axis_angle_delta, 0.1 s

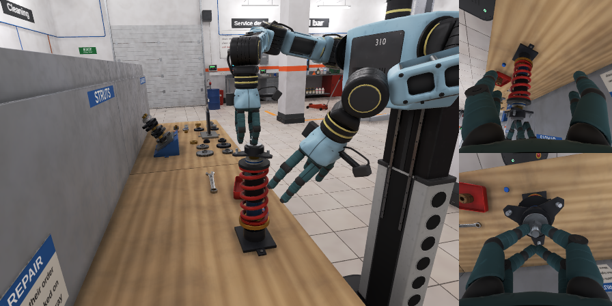R 504 33 1078, 0 0 -100, 14 99 0, 13, tips 19 -14 130, 19 15 131, -19 6 127, -19 -5 127. L 447 220 1030, 26 -45 -85, 86 50 0, 112, tips 19 66 131, 19 -66 131, -19 -66 131, -19 66 131. Base. Camera 696 687 1264, -20 -93 -31, -97 22 -3

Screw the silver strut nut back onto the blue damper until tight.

right position: -0.5 -1.1 0.0; rotation: 0.00 0.00 -1.00 34.5; gripper: 0.0; thumb: 0.0 1.4 -0.6; index: 0.0 -2.2 -1.1; middle: 0.0 -1.1 -0.6; ring: 0.0 1.1 -0.6
left position: 0.0 0.0 0.0; thumb: 0.0 0.0 0.0; index: 0.0 0.0 -0.1; middle: 0.0 0.0 0.0; ring: 0.0 0.1 -0.1
base: 0.0 0.0 0.0
